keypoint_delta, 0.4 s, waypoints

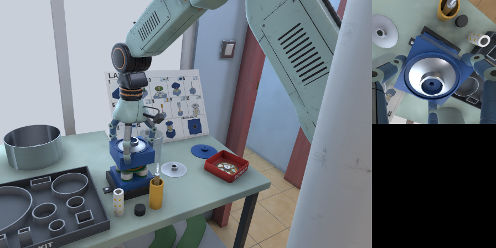R -121 369 622, 0 100 -1, -85 0 -52, 106, tips 0 -59 148, 54 28 147, -56 29 147. Camera 503, 4 41 91, 99 -10 0

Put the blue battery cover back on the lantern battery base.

R501517499487501494512500509t500510500i476493499m524493500
